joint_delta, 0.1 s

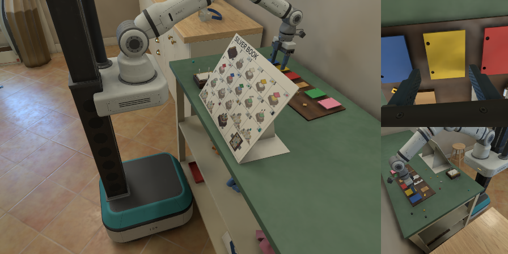R joints 1 60 60 -1 66 -5, 741 -17 895, -10 -2 -99, 9 -100 1, 69. Torso joints 534. Base. Camera -38 -1033 1506, 23 73 -64, 95 -31 -1

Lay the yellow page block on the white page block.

R503510503500488498497
